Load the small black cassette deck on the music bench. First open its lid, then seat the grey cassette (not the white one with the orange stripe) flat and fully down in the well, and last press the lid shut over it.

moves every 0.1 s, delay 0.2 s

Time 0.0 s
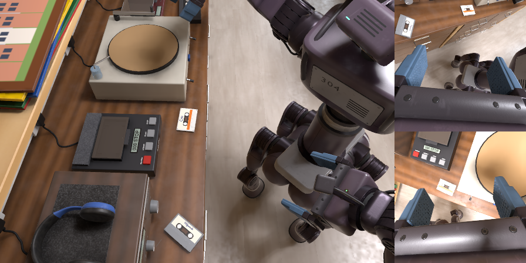C556 R483627445442575470457503590094e533640528 L547626310448558562556469577094e627661259

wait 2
R499501500
R497502499499501499500
R496504498498501498500e496505498
R494506498498501498500e494508497
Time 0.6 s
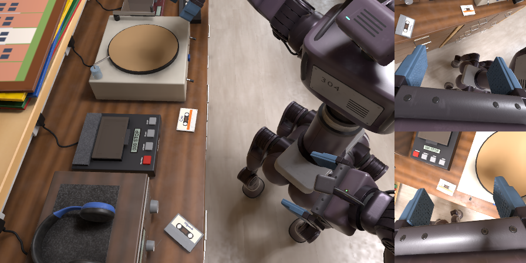C556 R483627445442575470457503590094e533640528 L547626310448558562556469577094e627661259

R492508497498502497500e492509497
R492509497497502497500e493509496
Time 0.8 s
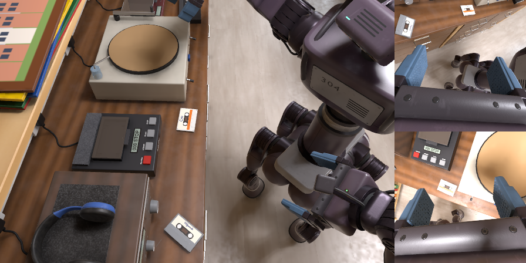C556 R482628445443576469458505591094e533641528 L547626310448558562556469577094e627661259

R490511496497502496500e491511495
R488513494497503496500e489511493
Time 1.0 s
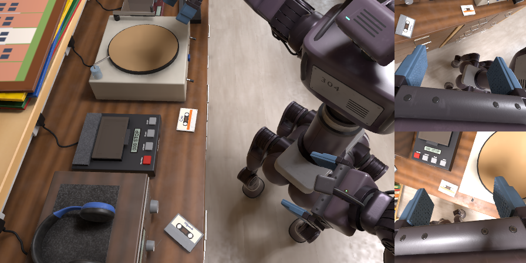C556 R480630444444576469459507591094e531643527 L547626310448558562556469577094e627661259

R487514492496503495500e487513492
R487516492496503495500e487515491
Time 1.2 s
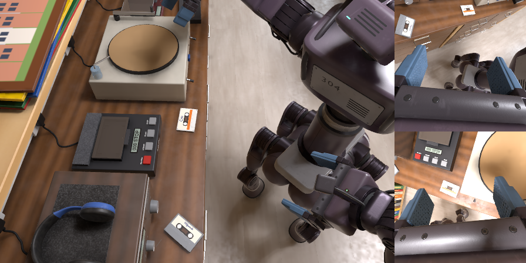C556 R478632444445577467461511591094e529645526 L547626310448558562556469577094e627661259

R486517490497504494500e484514490
R486519488497504494500e484514488 Le499502499
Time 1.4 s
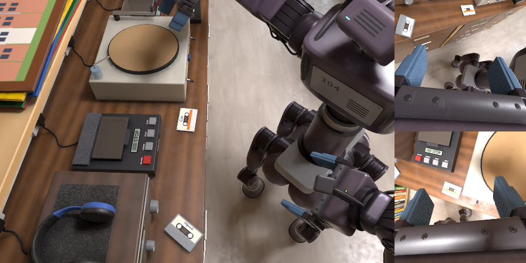C556 R476635442447578467463515592094e526648524 L547626310448558562556469577094e627661259

R484520485497504494500e483514487
R484521484497504494500e482514485
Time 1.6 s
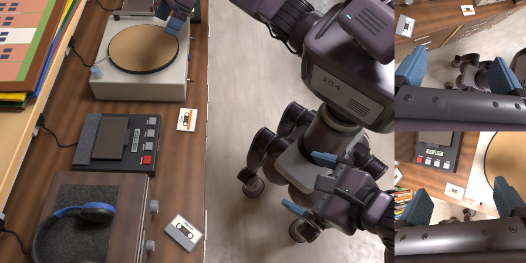C556 R473639440450580466467518592094e523650522 L547626310448558562556469577094e627661259

R486522483498503494500e482514485
R485524480498503493500e481514483
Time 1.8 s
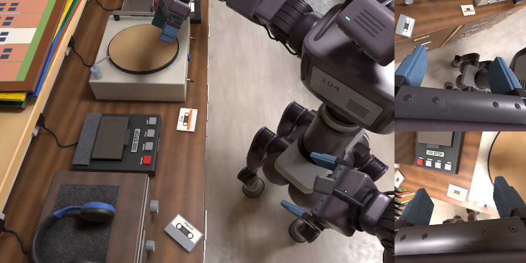C556 R469643437453581466470522593094e519654519 L547626309448558562556468577094e627661259

R485524477499504493500e479514481
R487523477500504494500e479512480
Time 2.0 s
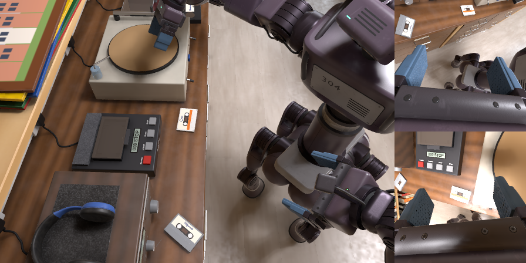C556 R466648433456583465474525593094e516657516 L547626310448558562556469577094e627661259

R488523476500503495500e480511480
R488524475501503495500e480510479
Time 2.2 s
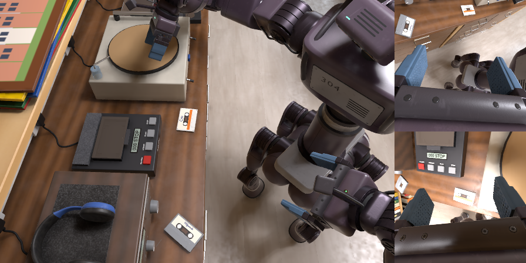C556 R463653428459585466478527594094e511660511 L547626309448558562556469577094e627661259

R489525474502503495500e480509478
R490523473502503496500e481507478
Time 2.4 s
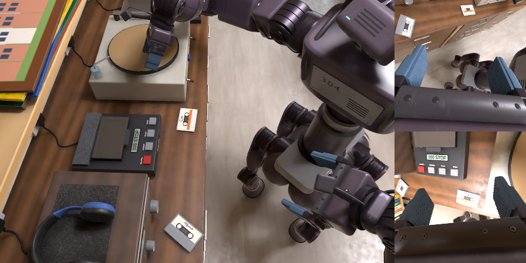C556 R460658423462586467481528594094e507662507 L547626310448558562556469577094e627661259

R491522473502504496500e481505477
R492521474503503497500e482504478
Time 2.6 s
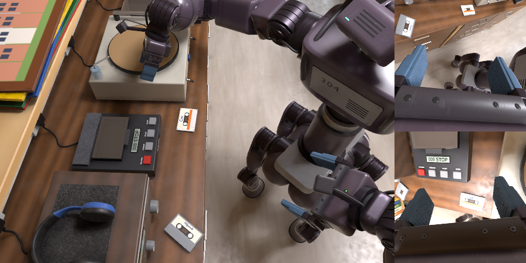C556 R457664417465588469485527595094e502664502 L547626309448558562556469577094e626661259

R493521475504503498500e482502477
R494519475505503499500e483502479
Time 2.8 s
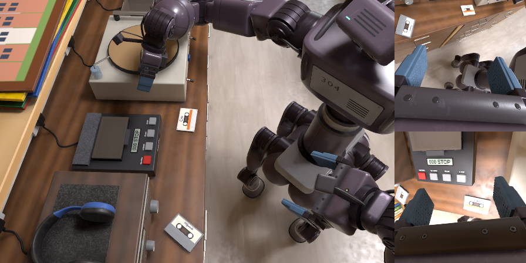C556 R456669411467590472488526596094e498665497 L547626310448558562556469577094e627661259

R494517477505503500500
R495516478504503500500
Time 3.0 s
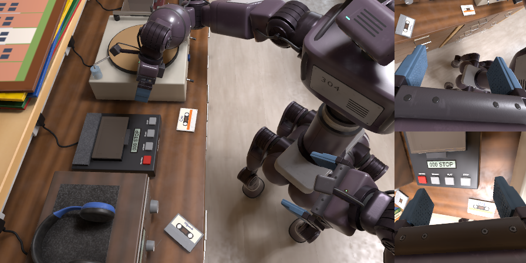C556 R454673406468591476491523597094e494665493 L547626309448558562556469577094e627661259

R495516480504503500500
R495514481505502501500e487497481
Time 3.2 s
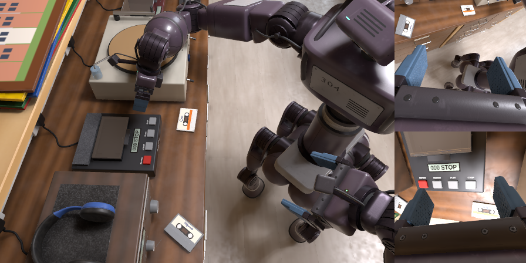C556 R453677400467592480493519598094e490665488 L547626310448558562556469577094e627661259

R495512483505502502500e487494483
R496510485505503502500e489494484
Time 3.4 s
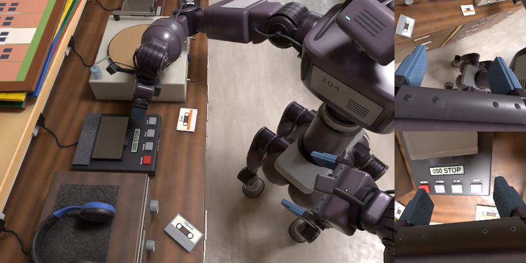C556 R452681396467593484495515599094e488665483 L547626310448558562556469577094e627661259

R496510487504503502500e491495485
R496508489504502503500e492495487
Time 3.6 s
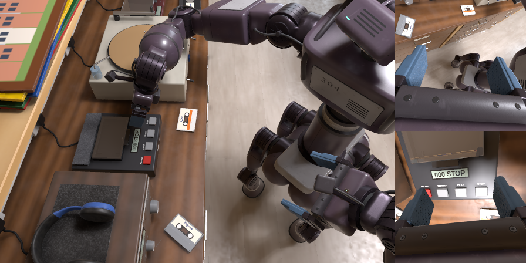C556 R451683392465593488496511599094e485664479 L547626310448558562556469577094e626661259

R496508491504502503500e492495488
R496506491503502502500e493495489
